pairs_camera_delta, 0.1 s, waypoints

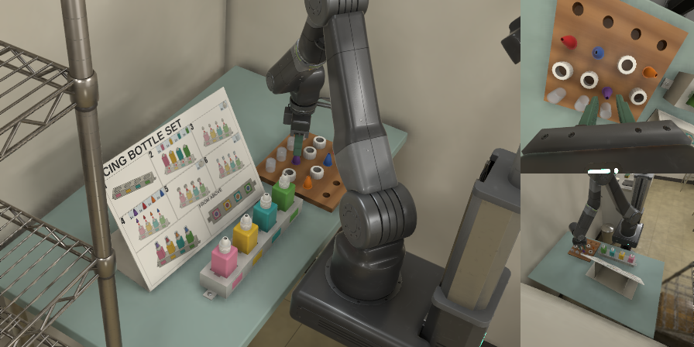R 99 -71 1884, -6 75 66, -12 65 -75, 32. Base. Camera 1242, 6 -75 -65

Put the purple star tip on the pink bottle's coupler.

position x=-2 y=+19 z=+16 rotation rx=-0.1 ry=+0.0 rz=+0.0 | base forward=+0 left=+0 turn_left=+0.0
